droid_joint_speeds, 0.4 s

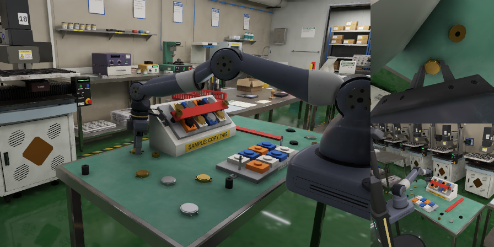R joints -20 84 20 4 72 138, 707 249 14, 4 8 -100, -88 48 0, 40. Torso joints 527. Base. Camera -129 871 404, 66 -70 -27, -72 -69 3

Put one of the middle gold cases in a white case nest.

[0.00, -0.08, 0.04, 0.01, 0.05, -0.15, 0.73, 0.000, 0.000, 0.000, 0.000]
